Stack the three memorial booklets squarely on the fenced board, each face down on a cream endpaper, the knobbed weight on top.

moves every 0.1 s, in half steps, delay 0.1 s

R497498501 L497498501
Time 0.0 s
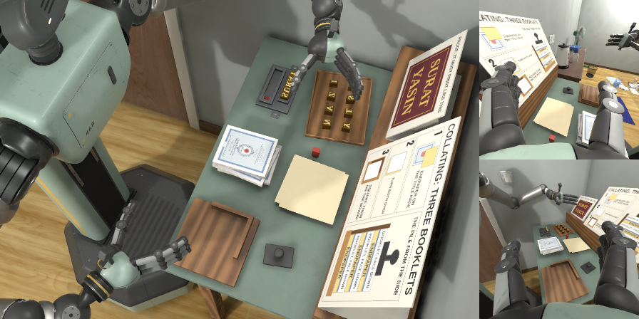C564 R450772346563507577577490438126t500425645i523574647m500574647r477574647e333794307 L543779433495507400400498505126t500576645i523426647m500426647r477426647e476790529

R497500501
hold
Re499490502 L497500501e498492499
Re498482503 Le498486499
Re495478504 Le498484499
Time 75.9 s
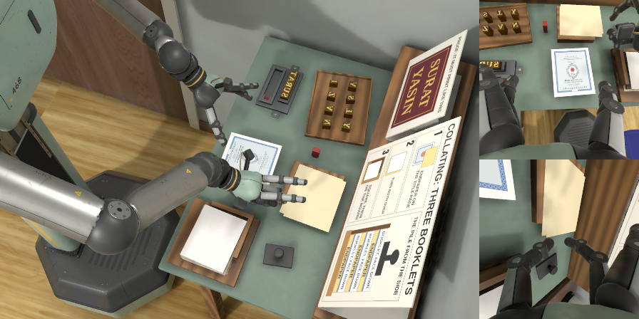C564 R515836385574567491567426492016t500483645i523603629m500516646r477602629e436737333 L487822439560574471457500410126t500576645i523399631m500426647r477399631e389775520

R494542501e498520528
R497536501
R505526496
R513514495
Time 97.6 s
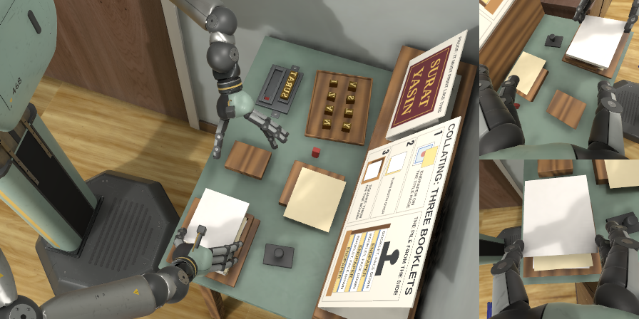C564 R471832357525573564593500463114t500433646i523578645m500565648r477577645e404724287 L495812411523570432403525493126t500575645i523398629m500427647r477397629e431764519

L505502496511492495500
L501500498507496497500
hold
hold
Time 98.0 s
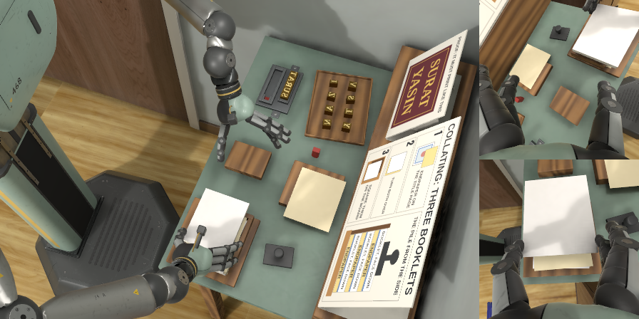C564 R471832357525573564593500463114t500433646i523578645m500565648r477577645e404724287 L497813411528574439405528489126t500575645i523398629m500427647r477397629e433765516

hold
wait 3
R496506492 L492508463
R493514485 L486516425e516526441
R492518480 L483520408e517528429
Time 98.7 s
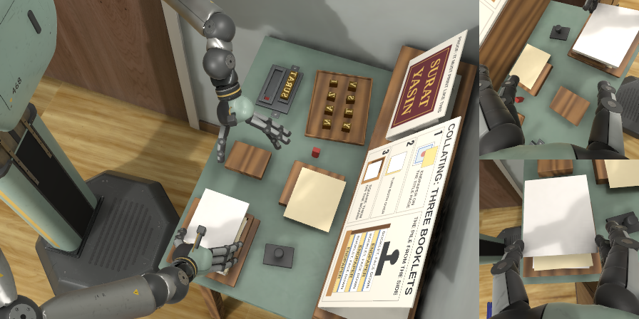C564 R471832356525573563593500463114t500433646i523578645m500565648r477577645e404724287 L496814408528574439405528490126t500575645i523398629m500427647r477397629e433766514

R493518478 L484518409e512526429
R493516485 L482520410e509526426
R493514493 L484520414e506522427
R495514497 L484524421e504518430
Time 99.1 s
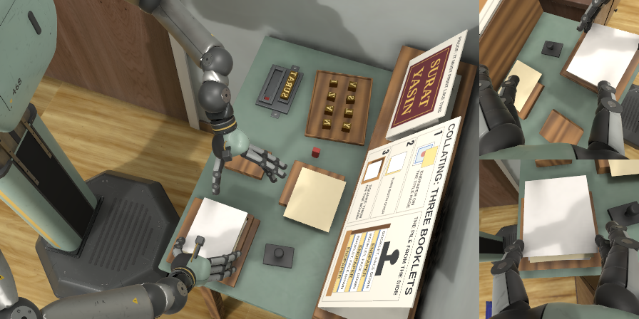C564 R470837352525573564593501463114t500433646i523578645m500565648r477577645e403726287 L493819388528575440404528490126t500575645i523398629m500427647r477397629e436772499

R496514495 L487528431e501512438
R498510496 L490540444e498510450
R497504501501502498500 L493548464
R498502503 L495544482
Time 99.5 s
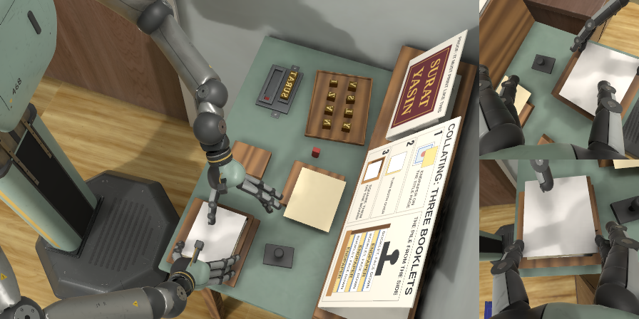C564 R470840350525573564593500463114t500433646i523578645m500565648r477577645e404728288 L491826372528575440404528490126t500575645i523398629m500427647r477397629e437775485

R499500502t500520503i500499500m500468502 L498530496
R501500503t500507502i500499500m500489502 L497516501
Rt500499500i500501500m500500501
Ri500501500m500500501
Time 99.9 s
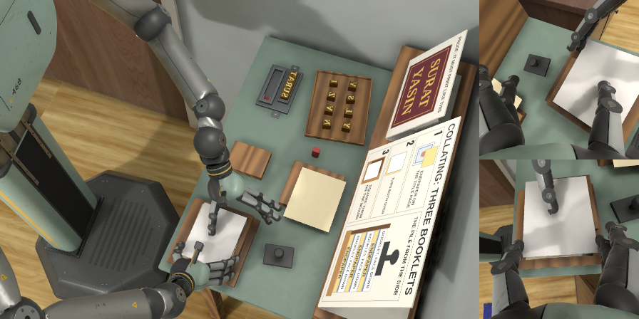C564 R470841351526573564593500463115t500432646i523577645m500566648r477577645e403729288 L491834369528575440404528490126t500575645i523398629m500427647r477397629e435776482

Rm500500501
Rt500499500
Rt500498500m500501500
R499494502t500496500m500503500
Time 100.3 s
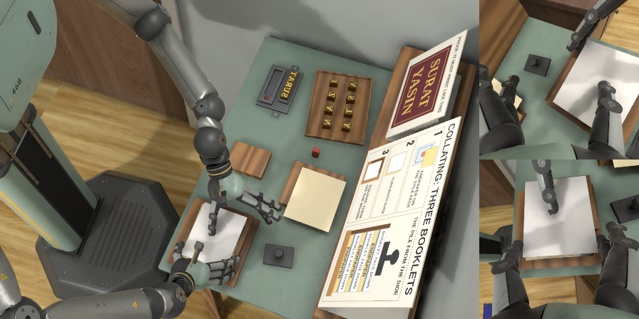C564 R470841351526573564593500463120t500430646i523579645m500568648r477577645e403729288 L491834369528575440405528490126t500575645i523398629m500427647r477397629e435776482

R499486502
R499470502t500497500i500509495m500502500r500509495
R499454502i500515491m500502499r500517491
R499438502t500499500i500516490m500502499
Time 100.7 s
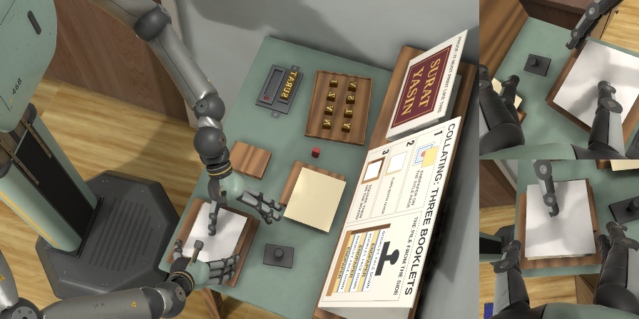C564 R470838351526573564593500463126t500426646i523580644m500571648r477579644e402727287 L491834369528575440405528490126t500575645i523398629m500427647r477397629e435776482

R499432502i500514490m500502499r500512492
R499452502i500510493r500510492
hold
Ri500503498r500505496
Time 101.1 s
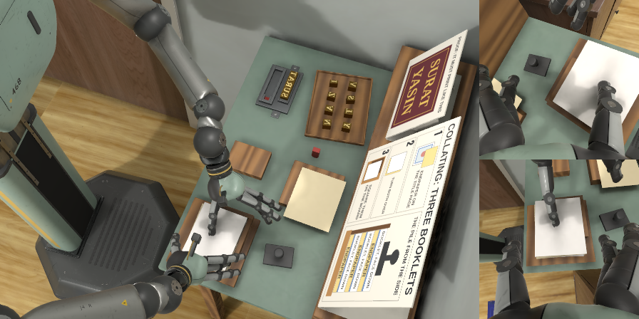C564 R470826351526573564593500462126t500425645i523599632m500573647r477597634e399720283 L491834369528575440405528490126t500575645i523398629m500427647r477397629e435776482

Ri500501499m500501500
Rr500501499
Rt500499499 L498498503
Ri500502498
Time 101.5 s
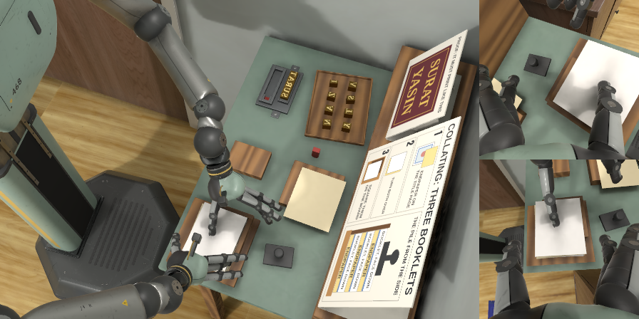C564 R470826350526573564593500463126t500425646i523601630m500574647r477602630e399720283 L491834369528575440405528490126t500575645i523398629m500427647r477397629e435776482

hold
hold
R527496504496508499500t500503500i500502498m500496500e520496509 L505462518
R554494506494516498500t500507500m500493500 L506428538498498499500
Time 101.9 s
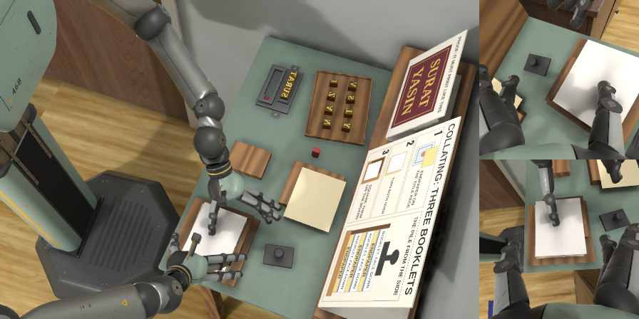C564 R470826350526573564593500463126t500424645i523601631m500574647r477602629e399720283 L491834369528575440405528490126t500575645i523398629m500427647r477397629e435776482

R565492508494520498500t500510500m500491499 L497426558497490501500
R563494507493520500500t500511500m500490500 L482444572495482504500
R562496506494520498500t500509500m500490500 L470460579494474505500e463500572
R560500505494520498500t500508500m500490500 L462474581492470504500
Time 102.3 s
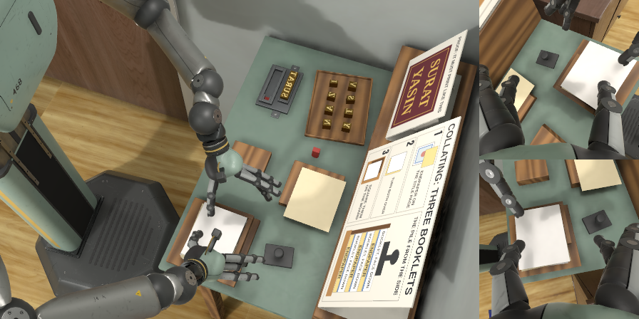C564 R483825351534575557587498451111t500434645i523600631m500563647r477602629e405721287 L490820380532573440405527482126t500575645i523398629m500427647r477397629e433776493

R560506505494520498500t500506500m500489500 L458480580492468504500
R555512504494518498500t500506500m500489500e537514530 L459482578492468504500
R555518504494518498500t500507500m500489500e533520533 L463484572492472504500
R553520504494516498500t500507500m500489500e526534532 L468488561495476504500
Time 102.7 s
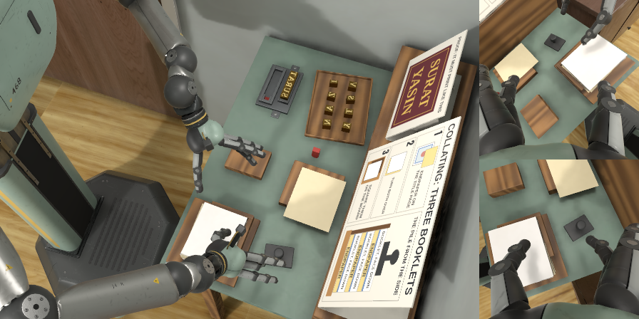C564 R497827352542577548579495439090t500443646i523600631m500550647r477602629e411724292 L481815398543572445412522459126t500575645i523398629m500427647r477397629e420775510

R548526504494516498500t500508500m500489500 L478490543496482502500
R545528502494516498500t500509500m500489500 L485494526497488501500
R539524503494514498500t500509499m500495499 L492496512
R534520504496512499500t500509499m500496499e512534532
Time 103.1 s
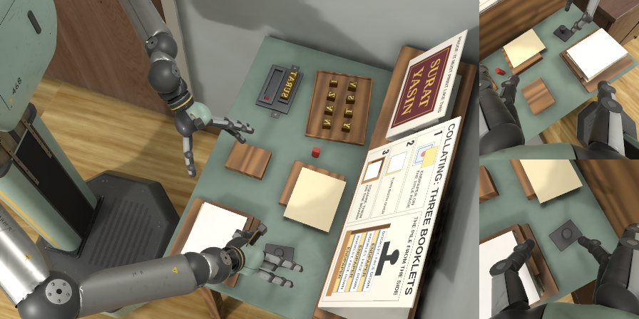C564 R508832353548578539571492430069t500451646i523600631m500537647r477602629e417731300 L476813408549571449418518446126t500575645i523398629m500427647r477397629e412773519

R525514502498508499500t500509500m500498500e505532525
R512510501498506499500t500509500e503520517 L497500501
Rt500505500
R500498500t500505500
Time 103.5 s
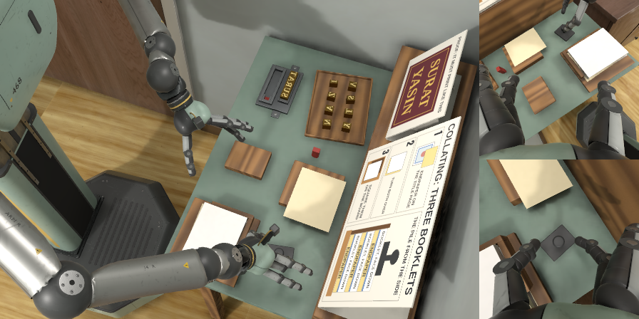C564 R515836353551579534566490425055t500461645i523600631m500533646r477602629e419737305 L476813408549571449418518446126t500575645i523398629m500427647r477397629e411772520

Rt500504499i500502498m500493499r500499501
Rt500501500m500499500r500501500
Rt500501500i500503497m500501500
R497498501
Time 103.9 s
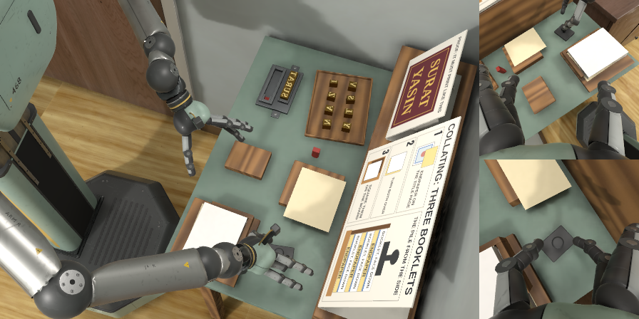C564 R515836353551579534566490425047t500465645i523600632m500530646r477603629e419737305 L476813408549571449418518446126t500575645i523398629m500427647r477397629e411772520

hold
Ri500504496
Rm500501500
hold
R499506502t500503500i500503498m500497500r500501499
R499522502t500506499i500502498m500491499r500500499e500526517
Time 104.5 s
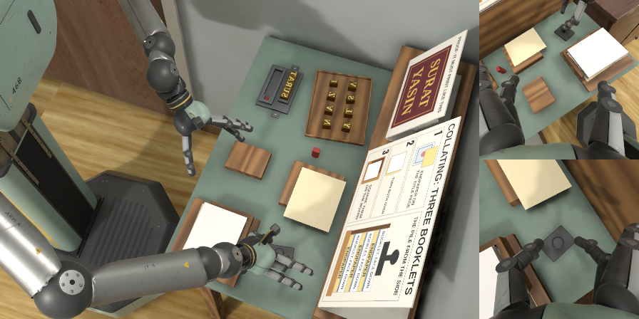C564 R515836353551579534566490425050t500465645i523600632m500533646r477602630e419737305 L476813408549571449418518446126t500575645i523398629m500427647r477397629e411772520

R499532502t500501500i500502498m500499500r500501499e500534522
R499534502t500503500m500499500e501530523
R501526503t500506499i500499501m500491498r500502498
R497524501t500501500i500501499m500499500r500502498
